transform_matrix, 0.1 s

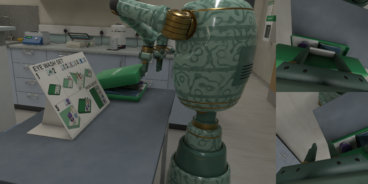R 434 -138 948, 3 1 -100, -36 93 0, 36. L 397 41 955, 7 6 -100, -55 84 1, 80. Base. Camera -503 1025 1249, 66 -69 -30, -71 -70 3
right matrix: -0.933 -0.358 0.033 0.434 -0.358 0.934 0.011 -0.138 -0.035 -0.002 -0.999 0.948; gripper: 0.036
left matrix: -0.833 -0.548 0.073 0.397 -0.544 0.837 0.063 0.041 -0.096 0.013 -0.995 0.955; gripper: 0.080
base: 0.000 0.000 0.000

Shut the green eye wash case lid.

right matrix: -0.933 -0.358 0.032 0.434 -0.358 0.934 0.011 -0.138 -0.034 -0.001 -0.999 0.948
left matrix: -0.840 -0.540 0.045 0.391 -0.540 0.841 0.028 0.036 -0.053 -0.001 -0.999 0.912; gripper: 0.077
